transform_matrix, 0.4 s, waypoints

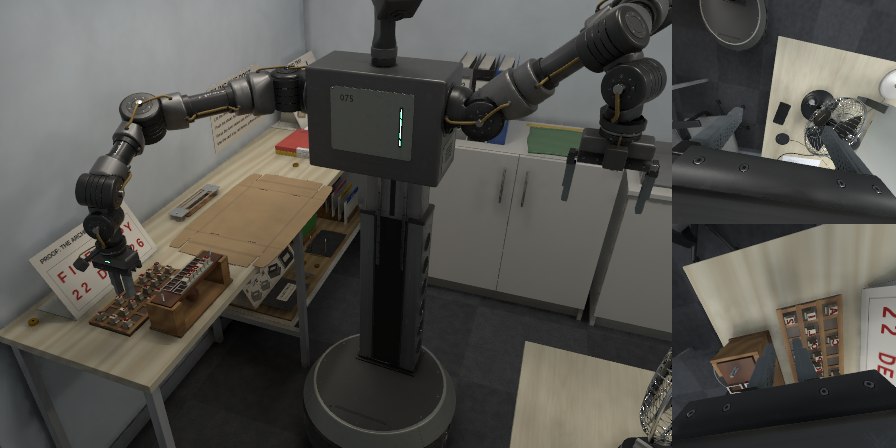R 555 -495 126, -1 0 -100, 4 -100 0, 25. L 354 525 501, 0 0 -100, 0 100 0, 110. Base. Camera 1315 448 976, -77 -36 -52, -41 91 -2
right matrix: 0.999 0.042 -0.007 0.555 0.042 -0.999 0.004 -0.495 -0.007 -0.004 -1.000 0.126; gripper: 0.025
left matrix: -1.000 0.000 0.000 0.354 0.000 1.000 0.000 0.525 0.000 0.000 -1.000 0.501; gripper: 0.110
base: 0.000 0.000 0.000

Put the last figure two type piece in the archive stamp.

right matrix: 0.999 0.043 -0.001 0.569 0.043 -0.999 -0.003 -0.509 -0.001 0.003 -1.000 0.055
